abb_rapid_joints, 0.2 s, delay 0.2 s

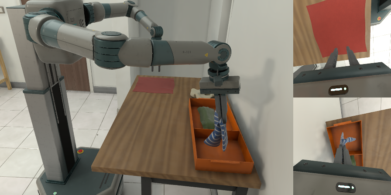R joints 87 36 -91 59 85 -75 -50, 815 -366 169, 21 0 -98, -94 29 -20, 3. L joints 91 68 -113 117 -98 68 -40, 488 389 81, 0 -5 -100, -100 0 0, 36. Torso joints 772. Base. Camera 639 -1117 625, -13 88 -45, 99 14 -1
T_ROB_R: MoveAbsJ [87.0,36.3,-91.2,59.0,84.7,-74.8,-49.5], vmax, fine, tool0;
T_ROB_R: g_MoveTo 3.1;
T_ROB_L: MoveAbsJ [91.3,68.1,-112.9,117.2,-98.1,68.2,-40.0], vmax, fine, tool0;
T_ROB_L: g_MoveTo 36.2;
Set_torso [772.4];
Set_base [0.0,0.0,0.0];

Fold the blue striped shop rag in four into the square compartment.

T_ROB_R: MoveAbsJ [90.3,36.8,-92.3,60.4,86.4,-77.2,-32.6], vmax, fine, tool0;
T_ROB_R: g_MoveTo 0.7;
T_ROB_L: MoveAbsJ [91.6,68.2,-112.8,117.3,-97.8,68.5,-40.1], vmax, fine, tool0;
Set_torso [769.5];
Set_base [0.0,0.2,0.0];
